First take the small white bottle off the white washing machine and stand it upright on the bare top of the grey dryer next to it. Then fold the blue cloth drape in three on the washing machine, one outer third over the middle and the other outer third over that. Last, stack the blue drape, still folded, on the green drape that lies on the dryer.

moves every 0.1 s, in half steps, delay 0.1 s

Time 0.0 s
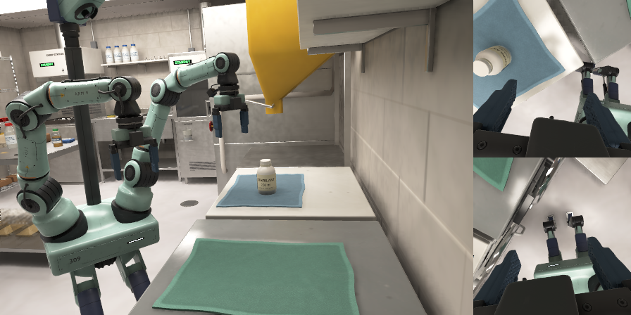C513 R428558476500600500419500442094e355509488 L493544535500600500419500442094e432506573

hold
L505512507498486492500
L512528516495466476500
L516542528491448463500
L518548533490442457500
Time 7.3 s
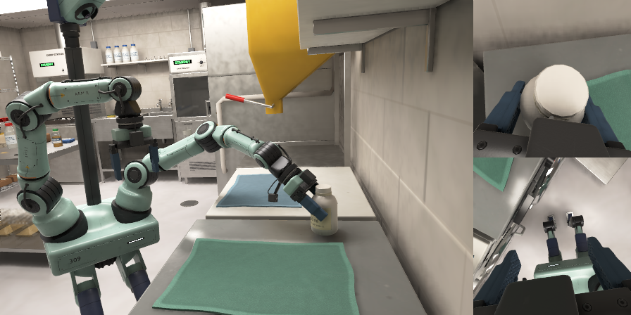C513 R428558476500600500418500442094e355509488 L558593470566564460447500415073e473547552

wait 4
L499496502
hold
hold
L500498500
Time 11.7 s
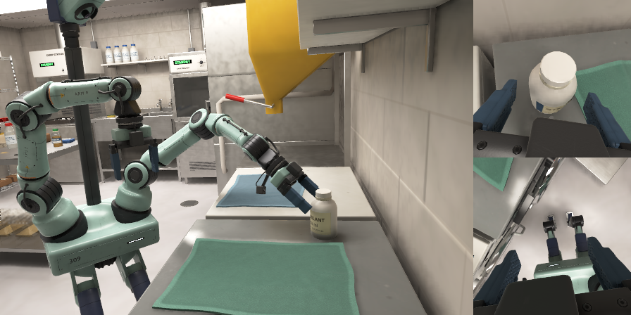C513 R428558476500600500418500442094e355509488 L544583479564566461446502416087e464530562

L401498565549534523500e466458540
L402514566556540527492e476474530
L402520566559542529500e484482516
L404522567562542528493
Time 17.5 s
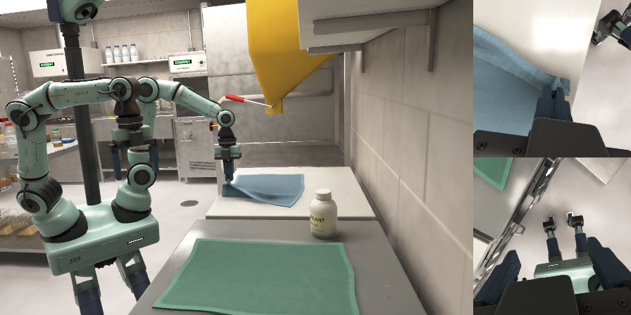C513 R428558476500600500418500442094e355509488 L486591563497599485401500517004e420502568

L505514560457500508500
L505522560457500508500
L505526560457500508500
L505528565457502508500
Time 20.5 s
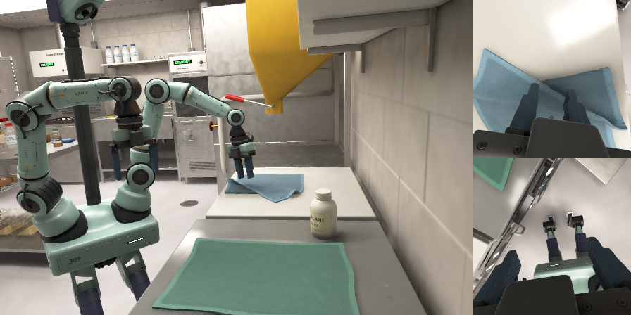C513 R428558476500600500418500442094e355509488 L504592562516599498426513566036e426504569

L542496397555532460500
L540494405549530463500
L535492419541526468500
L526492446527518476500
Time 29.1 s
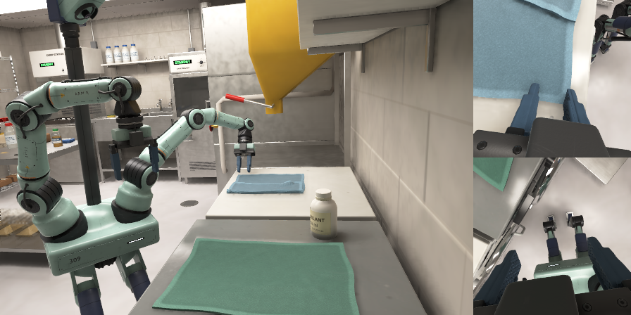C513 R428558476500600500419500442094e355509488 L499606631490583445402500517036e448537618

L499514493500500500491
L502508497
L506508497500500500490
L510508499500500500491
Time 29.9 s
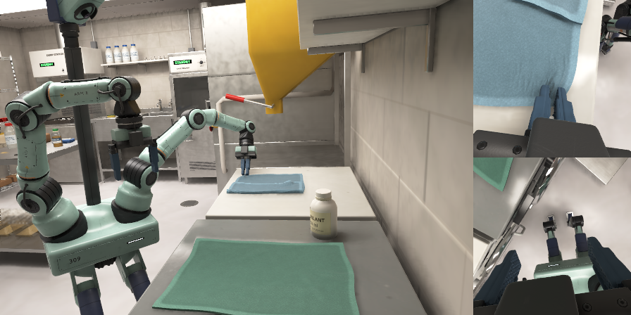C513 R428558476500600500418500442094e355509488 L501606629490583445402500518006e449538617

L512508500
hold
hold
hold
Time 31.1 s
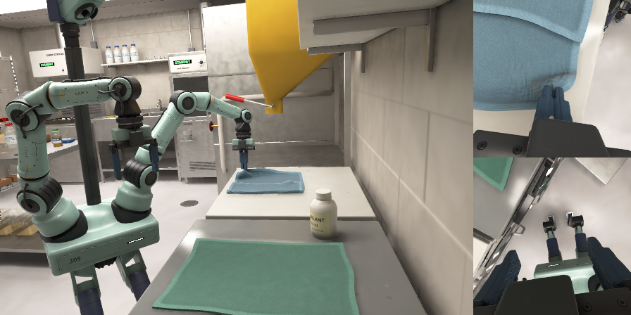C513 R428558476500600500418500442094e355509488 L499595617497599485402500518004e442514589

L485474450543502492500
L484480447543502492500
L483486444543500492500
L483492444544500491500
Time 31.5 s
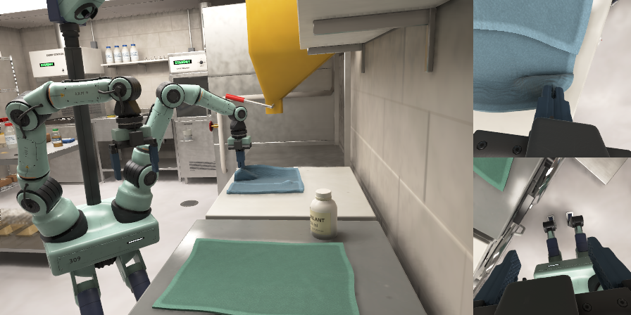C513 R428558476500600500418500442094e355509488 L496592609501600509402500518004e434506571

L484500443543500492500
L483508442543500492500e459492419
L483516440543500492500e466498423
L482520439543500492500e472502431
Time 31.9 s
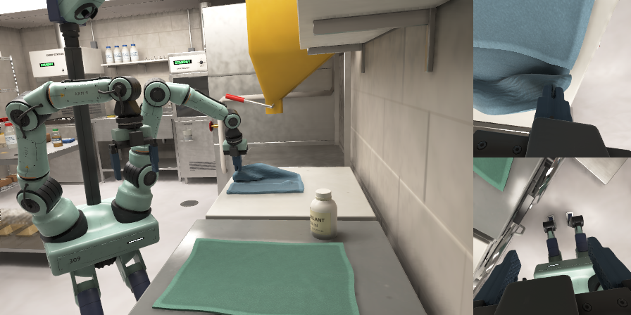C513 R428558476500600500418500442094e355509488 L493593599506593535402500518004e426504557

L482522435543500492500e479504444
L479522431542500491500e483508444
L478522425540500490500e489512446
L477520423537500491500e494518437
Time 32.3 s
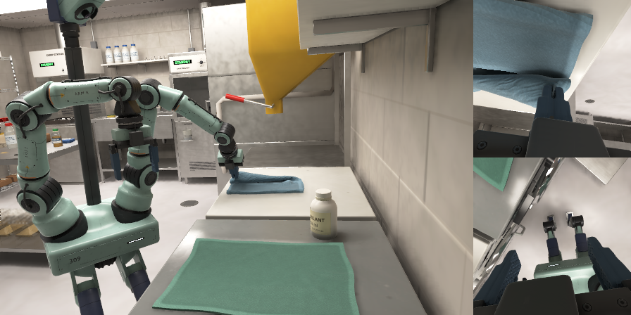C513 R428558476500600500418500442094e355509488 L490597587511581558402500518004e423506546

L478518425531500494500
L481516436524500495532
L489512459513500498500
L495506481
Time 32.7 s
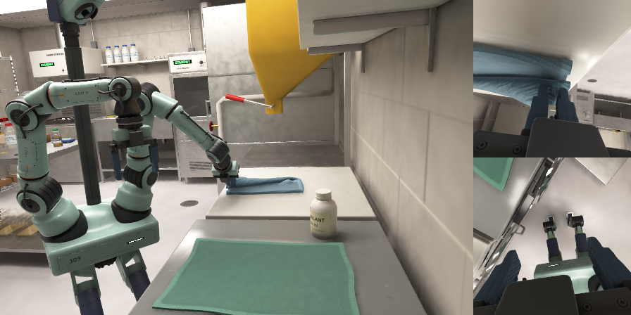C513 R428558476500600500419500442094e355509488 L486599575513569571402500519036e422510535

hold
hold
hold
hold
hold
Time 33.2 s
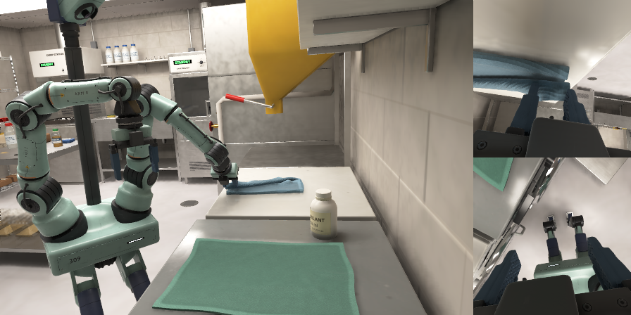C513 R428558476500600500418500442094e355509488 L486600574513570571402500519036e422510535

hold
L497468489
L500436484497498498500
L514428499478488494500
L533448530459476488500
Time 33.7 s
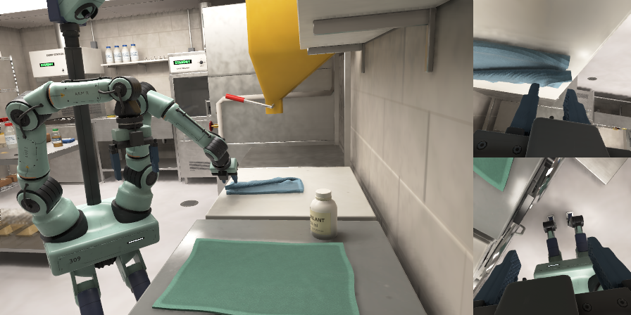C513 R428558476500600500419500442094e355509488 L487591573513572568401502517036e418507539

L551478559442468485500e524478592
L561500571435464484500e536488590
L563510575434464483500
L563510575433464480500
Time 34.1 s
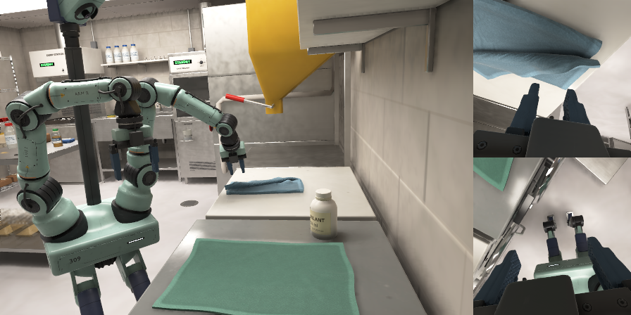C513 R428558476500600500418500442094e355510488 L496589584509592539401513493036e423504556

L565510576433464480500
L567508577435462481500
L567506577435462481500
L568504575435464481500
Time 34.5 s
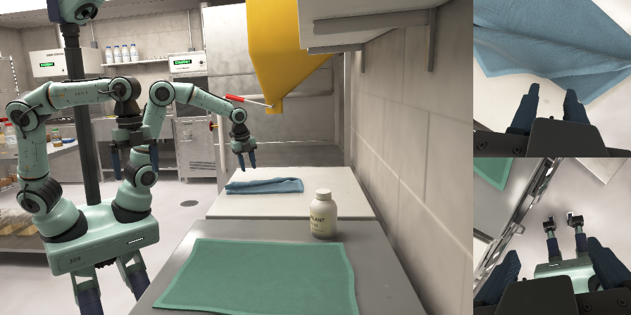C513 R428558476500600500418500442094e355510488 L508591597515599502408515464036e433506571

L568502575433464480500
L569500574433464480500
L564500569439466482500
L556498559447472484500e535552591
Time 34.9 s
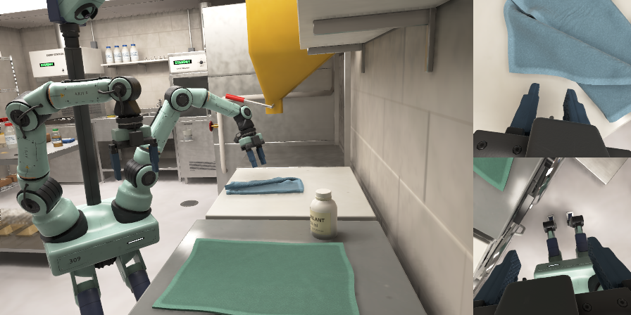C513 R428558476500600500418500442094e355510488 L520591610530590468420506441036e444515588

L536498539466482490500
hold
L503498502497498498500
hold
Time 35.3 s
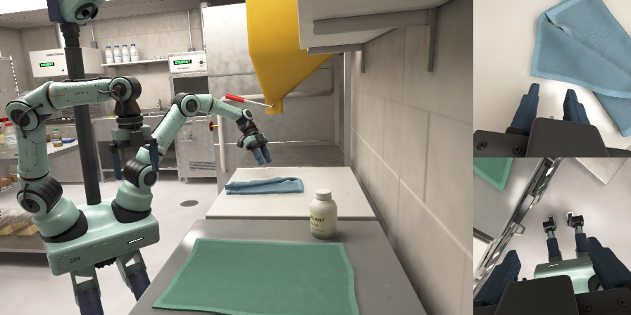C513 R428558476500600500418500442094e355509488 L524591615536583458425500434036e447520596

L500500500
L504504498
L519524488
L536546477
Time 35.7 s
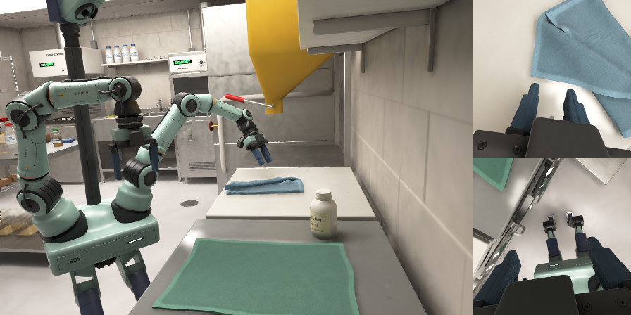C513 R428558476500600500418500442094e355509488 L526593614537583458425500434036e447520596

L550564469
L552570465
L541564468
L525550475
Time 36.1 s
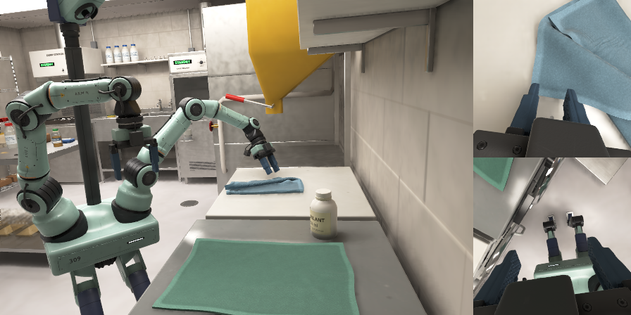C513 R428558476500600500419500442094e355509488 L534605609537583458425500434036e453526599

L512530486
L506514494498500499491
L498508496
L496508495500500500492
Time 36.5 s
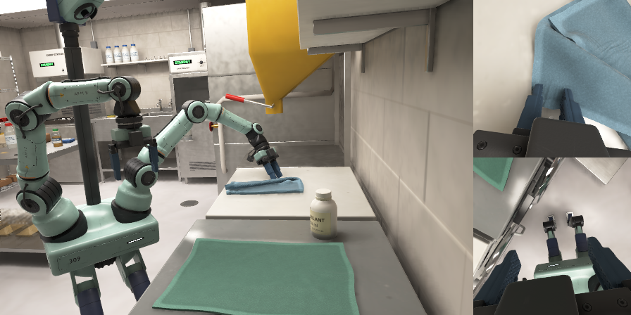C513 R428558476500600500418500442094e355509488 L535606607537583458425500434027e454528599

L492508493
L491508492500500500491
L489508491499500502500
L491508492499500502495
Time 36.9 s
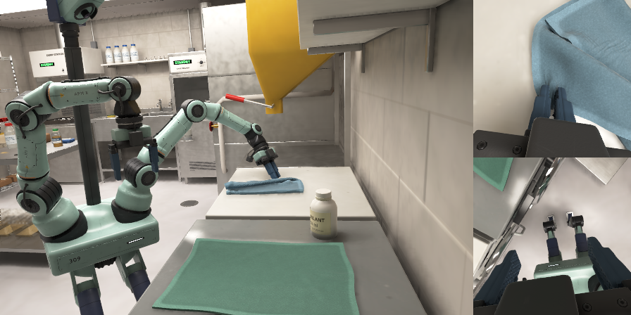C513 R428558476500600500418500442094e355509488 L534606606538583458425500434005e453526598

L491508492499500502495
L491508492
hold
hold
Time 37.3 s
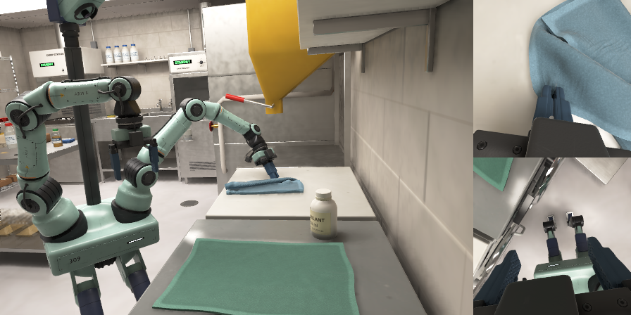C513 R428558476500600500418500442094e355509488 L533606605538582458425501434005e452525597

L497508498501500503490
hold
L498508499
hold
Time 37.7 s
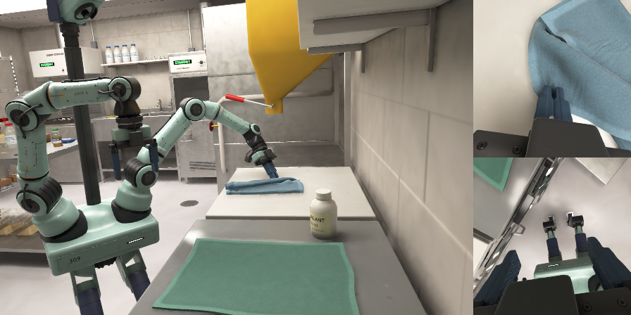C513 R428558476500600500418500442094e355509488 L533606605538583458425501434004e452525597

hold
L501492489511508504500
L504476481526514508500
L507460472535520511500
L509454473540520511500
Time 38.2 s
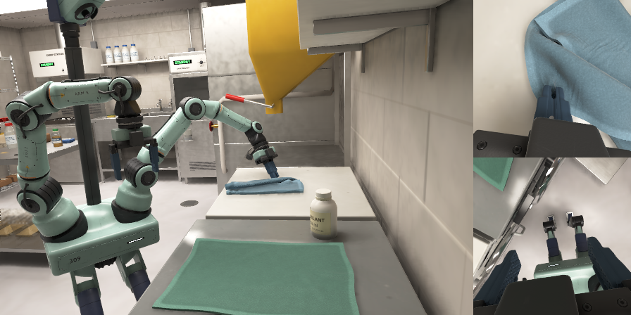C513 R428558476500600500418500442094e355509488 L534603602532589466421505439004e452523593

L510456471540520511500
L510462471540520511500
L512468467540522511500
L511472465540522511500
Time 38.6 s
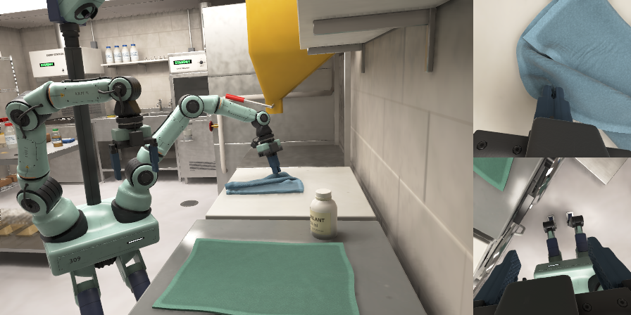C513 R428558476500600500418500442094e355509488 L536596596521597488412513454004e453521586

L512476463539522508500
L512478463539520508500
L513482461540520511500
L514488460540520511500
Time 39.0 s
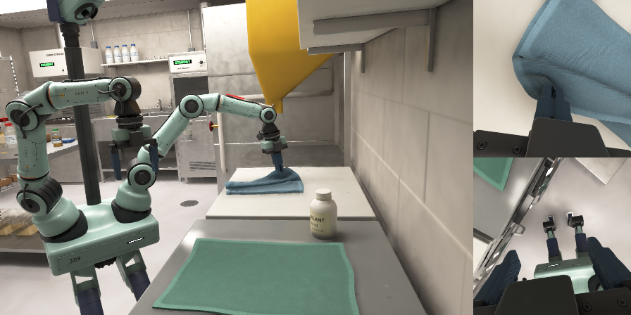C513 R428558476500600500418500442094e355509488 L537592590515599506407517468004e455521580

L515494458540522511500
L512500459540522511500
L513504457540522511500
L513510457540520511500
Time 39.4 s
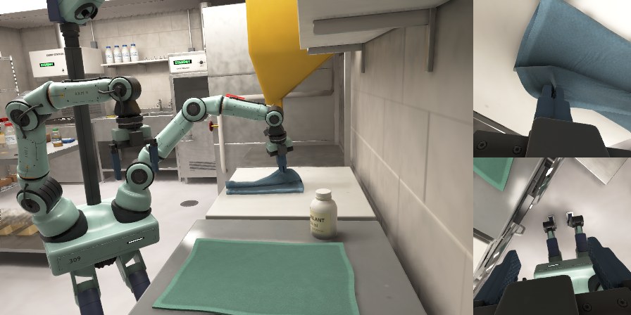C513 R428558476500600500418500442094e355509488 L540592582510594531402515487004e460525574

L514514455538522510500
L515516453539522508500
L516518452541522509500
L516520447540520511500
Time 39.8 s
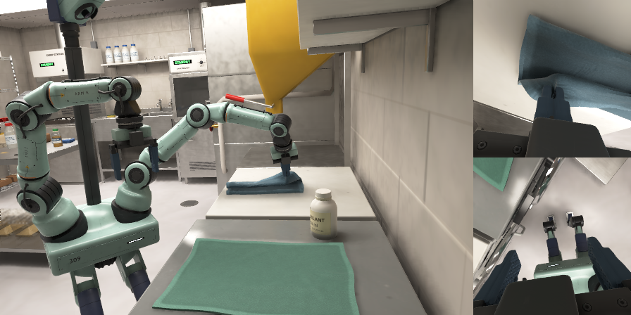C513 R428558476500600500418500442094e355509488 L543595573510585552401510503004e465531566

L519522442540520511500
L519522437538520510500
L520522436534520510500
L518518439528516507532
